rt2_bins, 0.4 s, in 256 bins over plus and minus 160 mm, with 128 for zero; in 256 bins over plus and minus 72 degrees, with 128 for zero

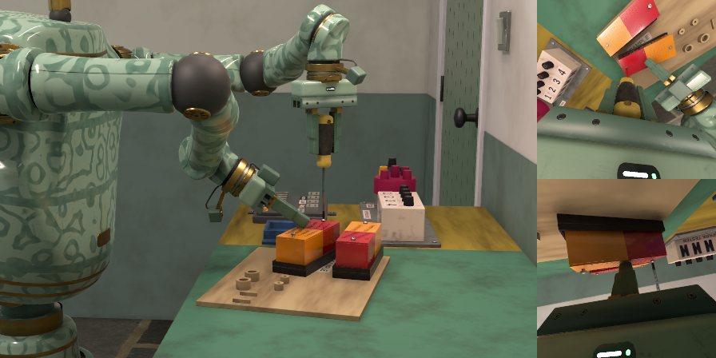R 505 57 88, 81 15 -56, -18 98 0, 0. L 538 114 213, 1 0 -100, -83 -56 -1, 31. Base. Camera 692 -1354 414, -17 97 -17, 99 17 0

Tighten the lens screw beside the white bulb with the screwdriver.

0 128 128 128 128 128 128 255 128 128 128 128 128 219 207 128 128 128
